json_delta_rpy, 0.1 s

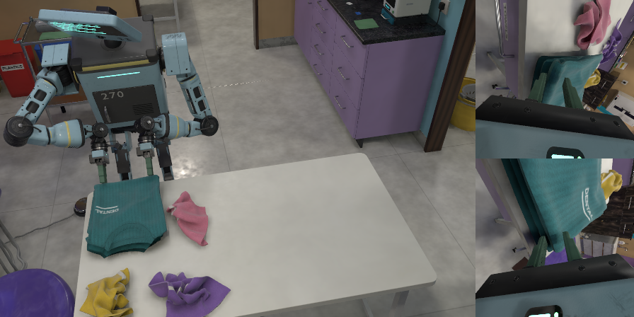R 390 -130 873, 73 -2 -68, 68 -1 73, 33. L 388 66 874, 73 -1 -69, 69 0 73, 33. Base. Camera 1875 246 2172, -75 10 -65, 17 98 -5

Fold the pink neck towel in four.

{"right": {"position": {"x": -6.7, "y": 0.3, "z": 1.6}, "rotation": {"roll": -0.2, "pitch": 1.0, "yaw": 0.0}}, "left": {"position": {"x": -6.4, "y": 0.3, "z": 1.8}, "rotation": {"roll": 0.1, "pitch": 1.3, "yaw": 0.0}}}
